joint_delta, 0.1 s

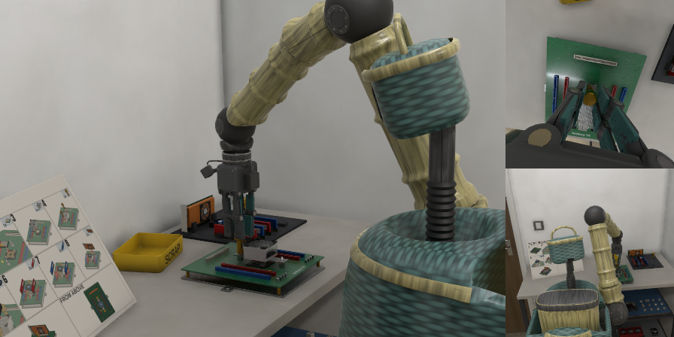R joints 163 -10 -18 113 19 -56 157, 630 -297 101, -1 2 -100, -5 -100 -2, 22. Torso joints 405. Base. Camera -400 1155 642, 55 -81 -22, -83 -56 -3

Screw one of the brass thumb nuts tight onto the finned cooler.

R500500500500500500500515 B500500500
